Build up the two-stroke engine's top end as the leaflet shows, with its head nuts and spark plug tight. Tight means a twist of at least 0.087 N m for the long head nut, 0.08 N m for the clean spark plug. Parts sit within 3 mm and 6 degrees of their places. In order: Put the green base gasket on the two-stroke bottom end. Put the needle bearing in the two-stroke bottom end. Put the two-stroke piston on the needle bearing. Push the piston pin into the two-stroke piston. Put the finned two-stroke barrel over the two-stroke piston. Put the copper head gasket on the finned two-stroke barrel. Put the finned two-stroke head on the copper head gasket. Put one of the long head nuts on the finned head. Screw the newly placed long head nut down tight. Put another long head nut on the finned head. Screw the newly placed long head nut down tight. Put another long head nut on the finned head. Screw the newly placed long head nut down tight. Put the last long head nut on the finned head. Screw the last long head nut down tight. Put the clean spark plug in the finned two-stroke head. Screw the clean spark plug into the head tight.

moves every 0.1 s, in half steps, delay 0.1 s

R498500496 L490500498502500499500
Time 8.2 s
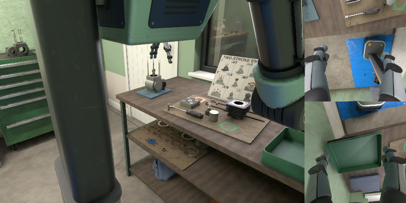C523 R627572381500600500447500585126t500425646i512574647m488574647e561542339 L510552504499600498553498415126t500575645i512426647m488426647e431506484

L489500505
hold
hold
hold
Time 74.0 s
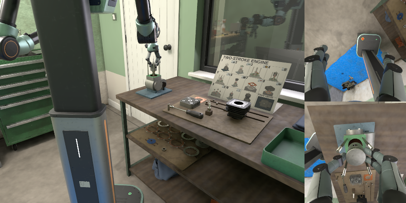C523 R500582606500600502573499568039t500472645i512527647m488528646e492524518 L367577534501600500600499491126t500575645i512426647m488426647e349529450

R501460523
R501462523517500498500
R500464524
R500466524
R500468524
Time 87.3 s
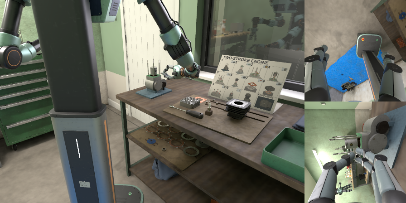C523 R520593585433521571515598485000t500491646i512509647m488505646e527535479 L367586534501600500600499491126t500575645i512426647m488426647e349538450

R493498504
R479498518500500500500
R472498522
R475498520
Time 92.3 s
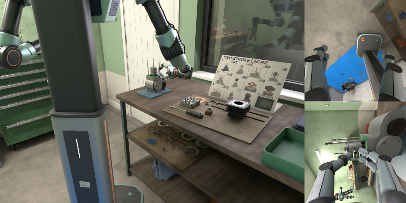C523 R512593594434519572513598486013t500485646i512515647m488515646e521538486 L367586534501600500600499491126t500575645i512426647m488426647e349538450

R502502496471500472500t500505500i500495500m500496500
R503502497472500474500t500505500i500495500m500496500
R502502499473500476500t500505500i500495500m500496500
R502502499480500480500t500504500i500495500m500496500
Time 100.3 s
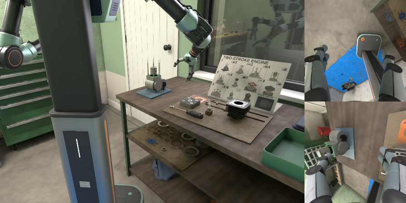C523 R551591571466586537561550439115t500434647i512566647m488565647e549517469 L367585534501600500600499491126t500575645i512426647m488426647e350538451

R587526408472500471500i500501499
R580526403475500471500
R572524403476498473500
R563522402478498474500
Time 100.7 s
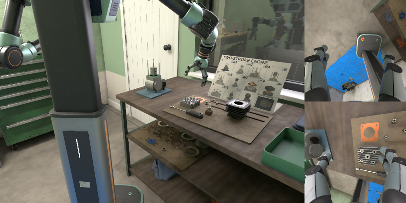C523 R568597553483597518569525432118t500432646i512567646m488567647e553511464 L368585534501600500600499491126t500575645i512426647m488426647e350538451

R554520407480500477500
R547516420484500482500
R537512433487500485500
R526508451491500489500
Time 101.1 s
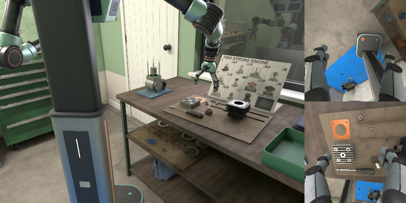C523 R579602536496600504572505431118t500432646i512567646m488567646e554507461 L367585534501600500600499491126t500575645i512426647m488426647e350538451

R517502464495500491500
R510498475498500494500
R505496485
hold
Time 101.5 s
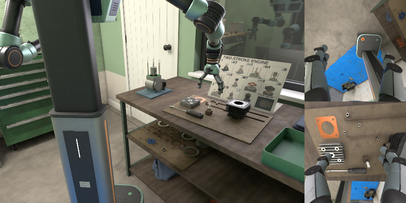C523 R582603531500600500572500431118t500432646i512567646m488567646e555506460 L367585534501600500600499491126t500575645i512426647m488426647e350538451

hold
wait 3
R501494492
hold
hold
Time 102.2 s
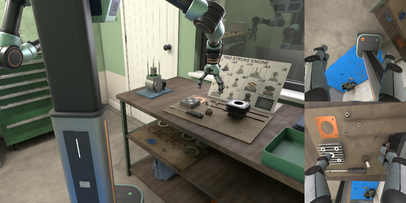C523 R582603532500600500572500431118t500432646i512567646m488567646e555506460 L367585534501600500600499491126t500575645i512426647m488426647e350538451

hold
B499499500
B493492500
B483482500
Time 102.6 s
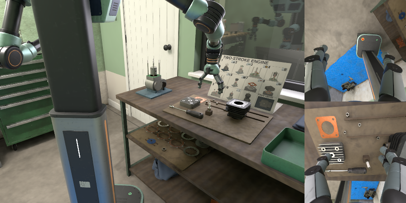C523 R582603531500600499572499431118t500432646i512567646m488567646e556506459 L368586534501600499600499491126t500575645i512426647m488426647e351538450

B473471500
L502500485 B465463500
R513498478 B461457501
B459455501
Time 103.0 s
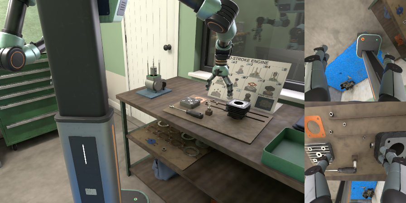C523 R596603516500600500572500431118t500432646i512567646m488567646e569506444 L382585518501600500600499491126t500575645i512426647m488426647e364538435

R498496494 B460456500
B465463500
B474472500
L473512508 B484482500
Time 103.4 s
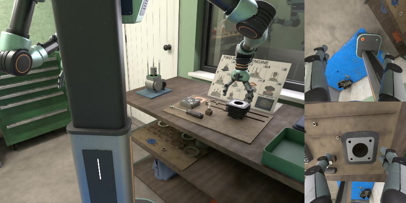C523 R612604499500600500572500431118t500432646i512567646m488567646e583507428 L398585502501600500600499491126t500575645i512426647m488426647e374538421

R497490497 L476508503
hold
L480506501
R503494495 L483506499501500502500
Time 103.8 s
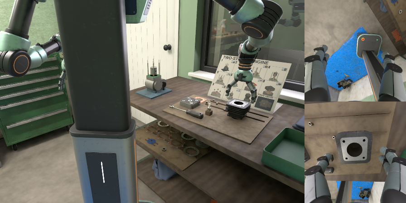C523 R612603499500600500572500431118t500432646i512567646m488567646e585507427 L397586501501600499600499491126t500575645i512426647m488426647e373537420

hold
hold
hold
hold
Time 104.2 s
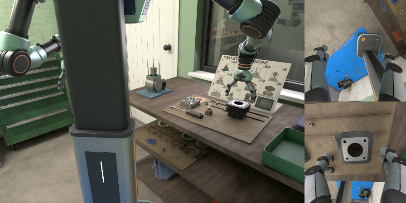C523 R613603498500600500572500431118t500432646i512567646m488567646e585507427 L398585500500600500600500491126t500575645i512426647m488426647e374537420

hold
hold
R502494493
R502502490
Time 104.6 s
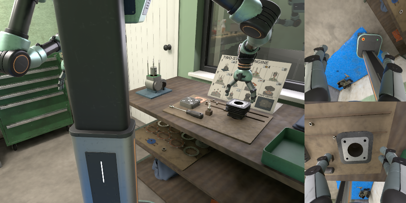C523 R612603499500600500572500431118t500432646i512567646m488567646e585507427 L397586501500600499600499491126t500575645i512426647m488426647e374537420

R502508490
R501506492
hold
hold
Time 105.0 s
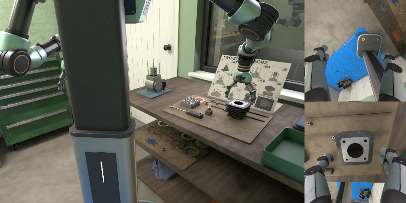C523 R612605498500600500572500431118t500432646i512567646m488567646e583510427 L398586501500600499600500491126t500575645i512426647m488426647e374537420

hold
hold
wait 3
R505494490
hold
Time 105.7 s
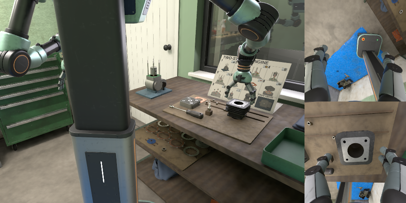C523 R612605498500600500572500431118t500432646i512567646m488567646e583509427 L398586501500600499600500491126t500575645i512426647m488426647e374537420

hold
hold
R506516495
R506538495
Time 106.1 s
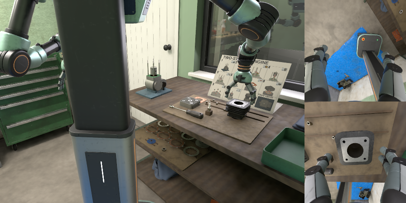C523 R613606498500600500572500431118t500432646i512567646m488567646e583511428 L398586501500600499600500491126t500575645i512426647m488426647e374537420

R500546494
R500536494
R502524493
R501512492
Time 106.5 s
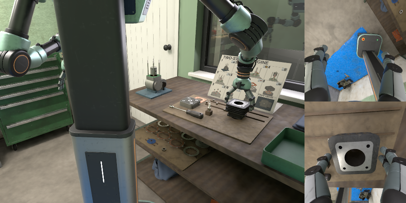C523 R613615499500600500572500431118t500432646i512567646m488567646e577519431 L398586501500600499600500491126t500575645i512426647m488426647e374537420

R501504492
hold
hold
Rt500505500i500495500m500495500
Rt500506500
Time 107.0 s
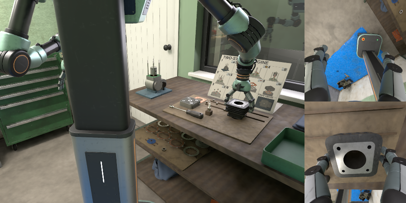C523 R612617498500600500572500431118t500432646i512567646m488566646e577519431 L398586501500600499600500491126t500575645i512426647m488426647e374537420

Ri500495500m500495500
Ri500495500m500495500
Rt500501500i500495500m500495500
Rt500502500i500495500m500495500
Rt500503500i500495500m500495500
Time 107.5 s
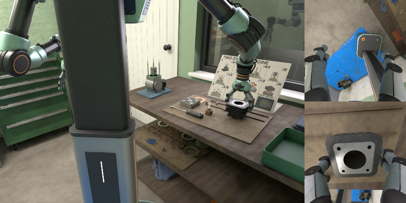C523 R612616498500600500572500431103t500438646i512558646m488558646e577519431 L398586501500600499600500491126t500575645i512426647m488426647e374537420

Rt500504500i500494500m500495500
Rt500501500i500499500m500499500
Rt500513501i500490501m500490501
Rt500527501i500479501m500479501
Rt500538497i500470499m500470499
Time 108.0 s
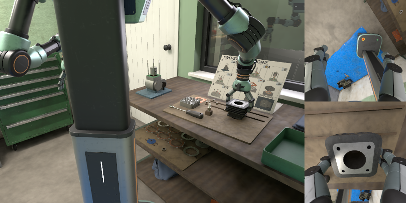C523 R612616498500600500572500431097t500442646i512555646m488555647e577519431 L398586501500600499600500491126t500575645i512426647m488426647e374537420

Rt500537498
Rt500538496i500468498m500468498
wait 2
R503480495
R502462496503500497500
R498436507503490497500
